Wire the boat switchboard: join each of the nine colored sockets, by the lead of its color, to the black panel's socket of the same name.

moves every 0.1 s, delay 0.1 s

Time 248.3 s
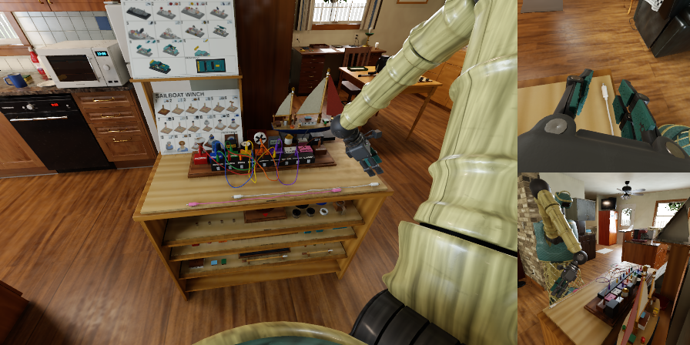C540 R616629414572569493476516404046e588493348 E471539

R511505498499498495500
R504502499500499498500
hold
R499499499
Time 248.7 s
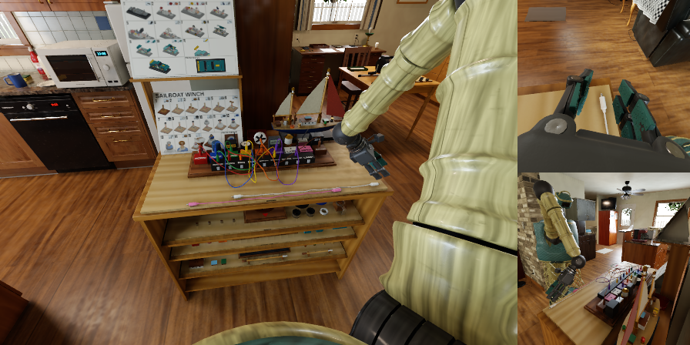C540 R619631414575565493478516404046e586494350 E471539

hold
hold
hold
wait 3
R499501499499498498485
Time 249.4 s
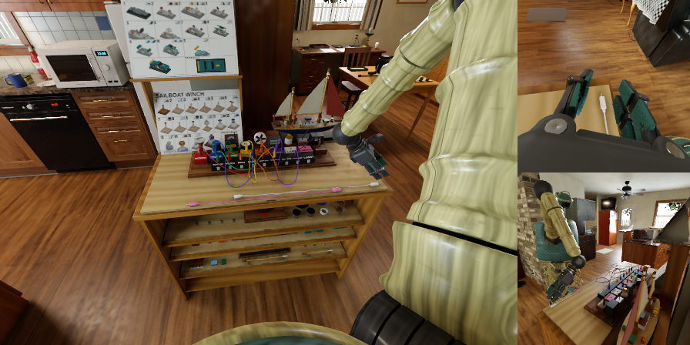C540 R619631414575565493478516404046e586494350 E471539

R498504499498496495470
R496507499496493492500
R496510499495491490500
R496512498494490488500e470513521
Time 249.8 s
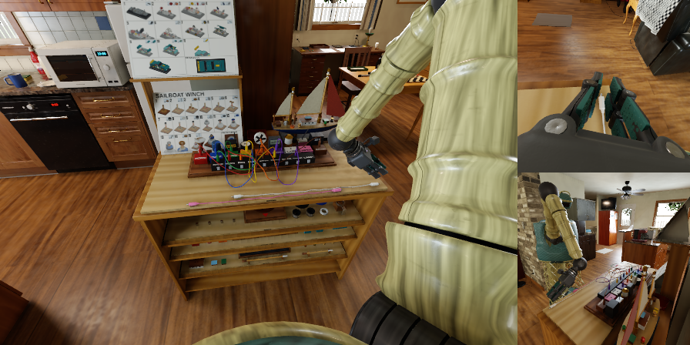C540 R618634414582557498489512401016e577497356 E471539

R495512498494489488500
R495511498495489488500
R495510499495490489500
R496511498496492491500
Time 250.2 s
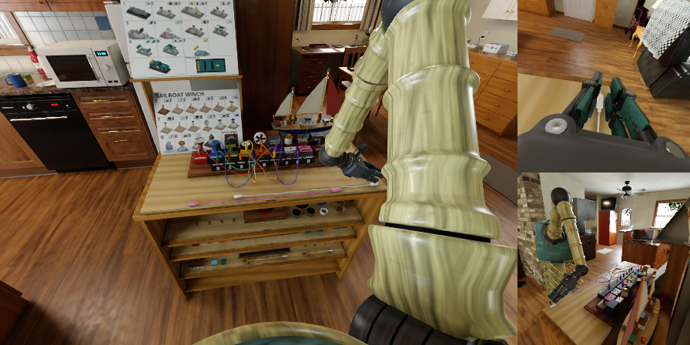C540 R616639413591542507506504400016e563503365 E471539

R498511499497494493500
R501512500498496496500e493514511
R502511500
R502507499
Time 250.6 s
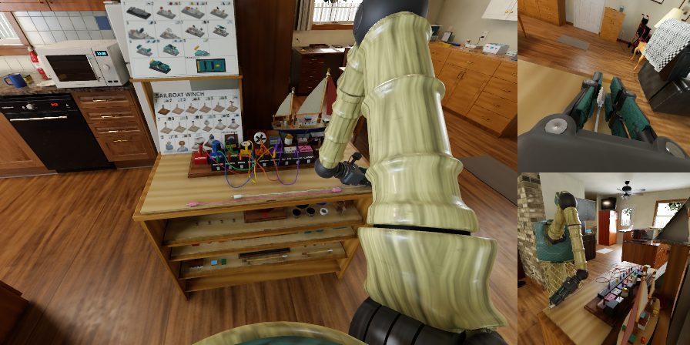C540 R616645413593536512512500401016e558510370 E471539

hold
R499501499500500500500
hold
R499501499500500500483
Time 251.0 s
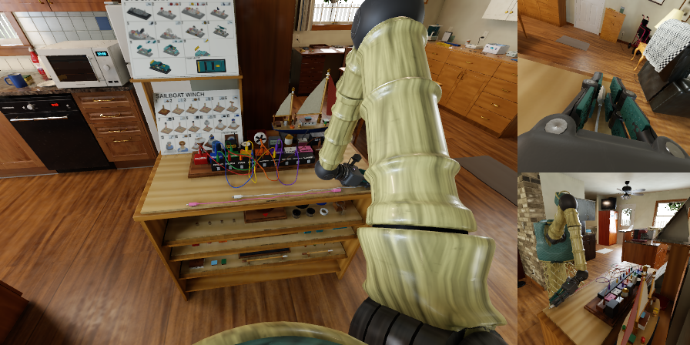C540 R616645413593535512512500401016e558510370 E471539

hold
R500501500
hold
hold
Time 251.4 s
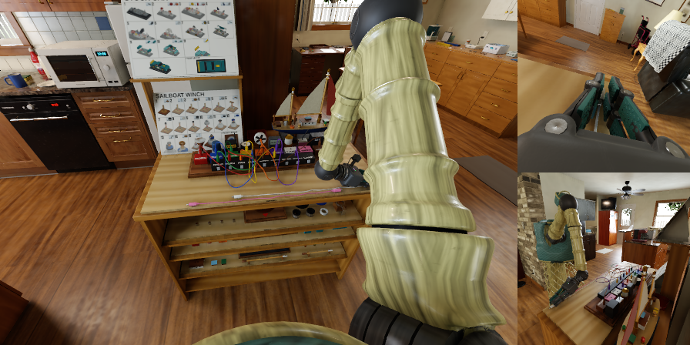C540 R616645413593535512512500401011e558510370 E471539

hold
R499494501499500502500
R497488502498499505500
R494485503496497508500e518476481
R491487505494494512500e525475477
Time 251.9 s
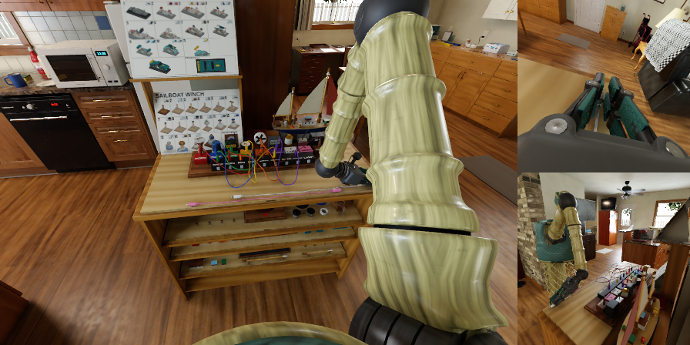C540 R616643413592538512513499401011e559507367 E471539

R487488509492493514500e528474475
R484487512491493515500e530476474
R481486515491494515500e531480475
R478485516492493516500e533484475
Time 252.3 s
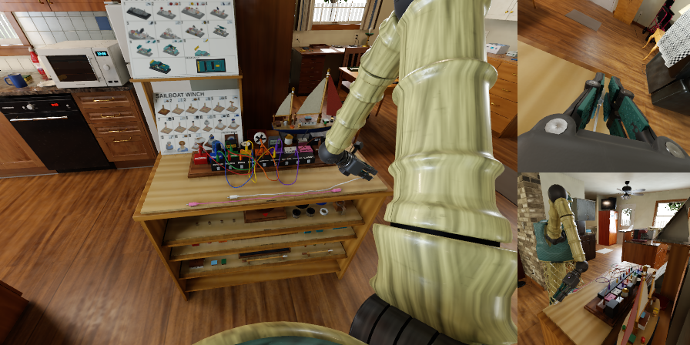C540 R610637418580559514524490404011e573494355 E471539

R476484517492493516500e534489477
R474483519491493516500e535494481
R472483521491493515500e535500485
R471483522492493515500e535506488
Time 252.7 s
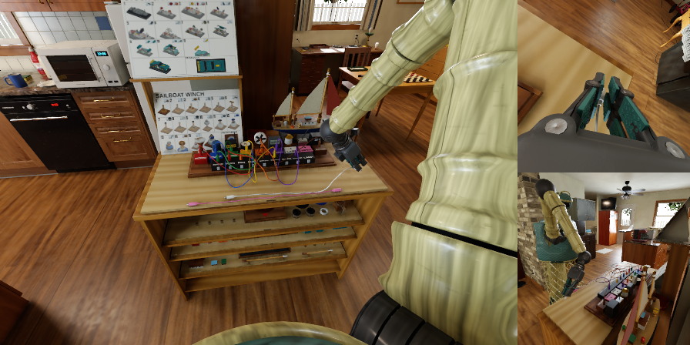C540 R600631425565575513535486408011e584491348 E471539

R471483522492493515500e534511492
R470482523491493516500e531515496
R470483523491494516500e528519501
R470484523491494515500e524523505
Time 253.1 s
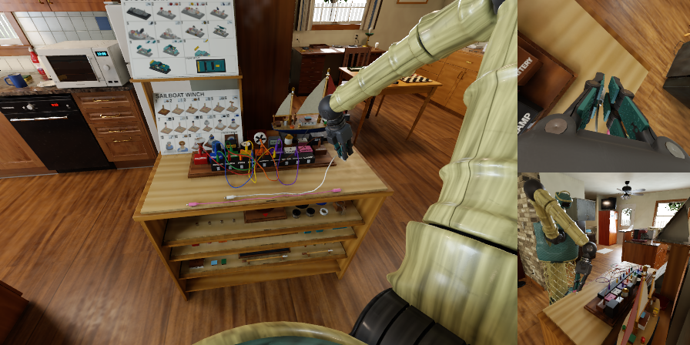C540 R586623436542591507550483415011e601498345 E471539

R470485522492493515500e520524508
R471485521492493515500e516525511
R472486520491493516500
R474488519491493516500
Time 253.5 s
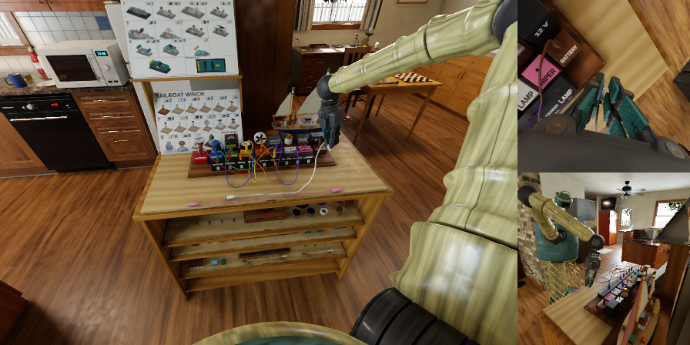C540 R573616445520598498562485423011e608508349 E471539

R476490518492494515500
R477491516492494515500
R479493513491493515500
R482495512491493516500
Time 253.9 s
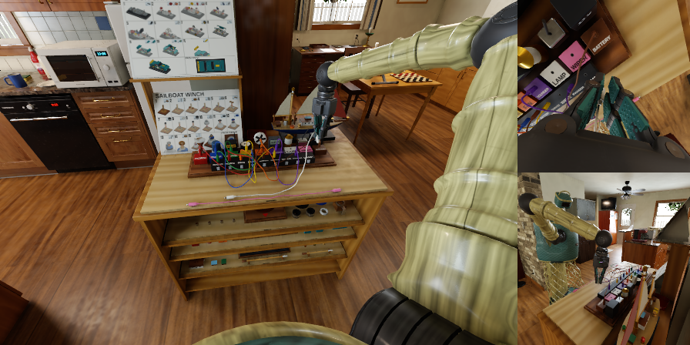C540 R563612453499599486572491431011e608518356 E471539

R486498509492494515500
R490502506493495513500
R494508503495497509500
R496513501497498504500
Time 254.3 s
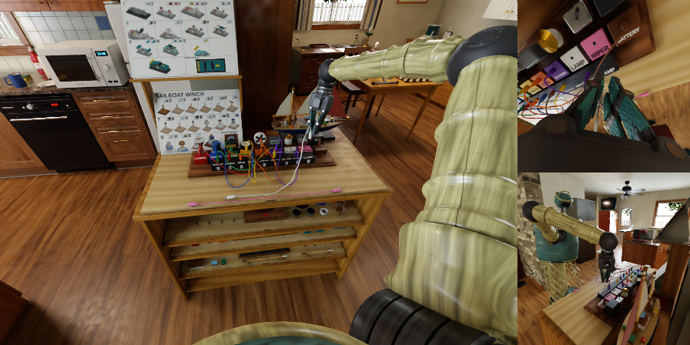C540 R557612457480594473579499438011e607527362 E471539

R498510500
R498503499500500500500
hold
hold
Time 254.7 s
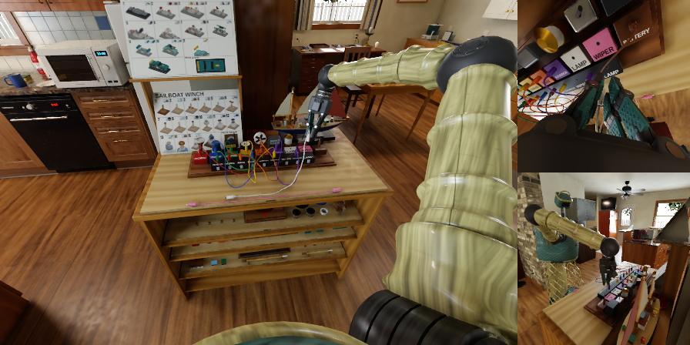C540 R557615457479593471579500439011e606529363 E471539

hold
hold
hold
hold
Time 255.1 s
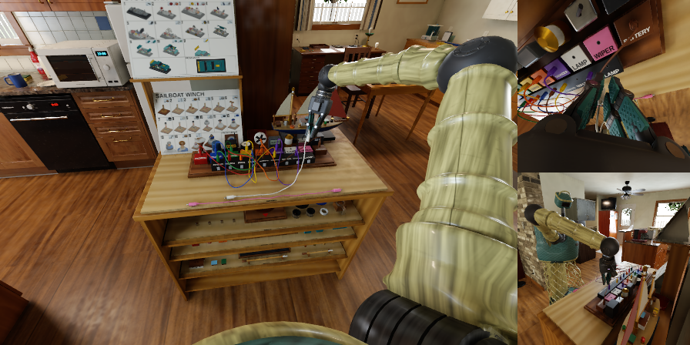C540 R557615457479594472579500439011e606529363 E471539

hold
hold
hold
hold
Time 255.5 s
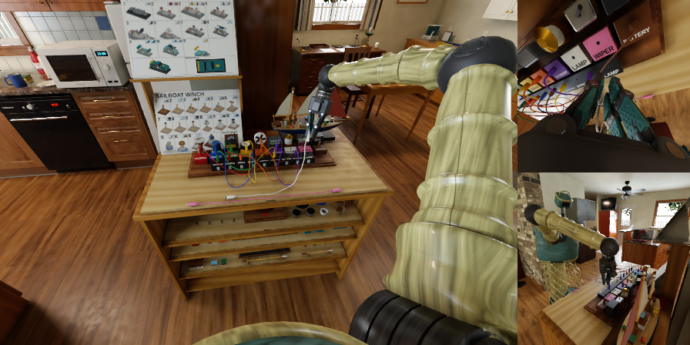C540 R557615457479594472579500439011e606529363 E471539

R499498499
hold
hold
hold
hold
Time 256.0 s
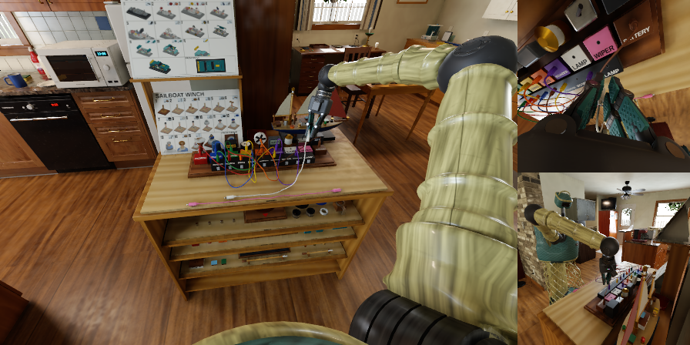C540 R557615457479594472579500439011e606528363 E471539

hold
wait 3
R500507500
R501515501
R503522502501500501500
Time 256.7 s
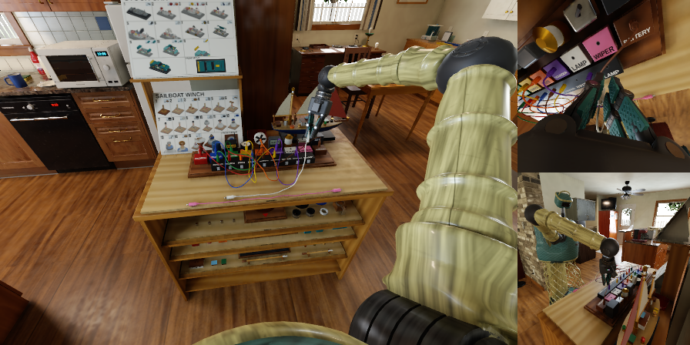C540 R557618457479593472579500439011e606530364 E471539

R503525502
R502524501
R500519500e502510503
R500513499
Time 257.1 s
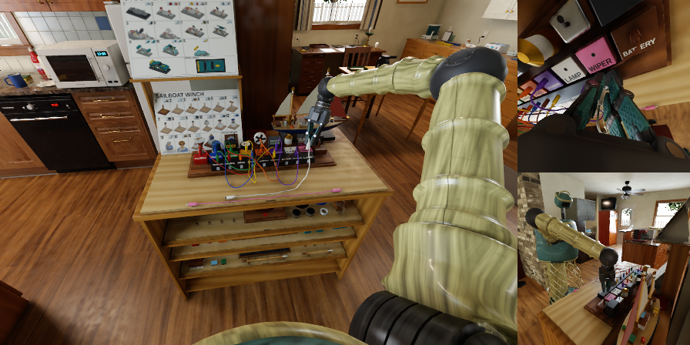C540 R558629458478593472579501439011e606535365 E471539

R499509499
R499507499
R499507499
R499504500
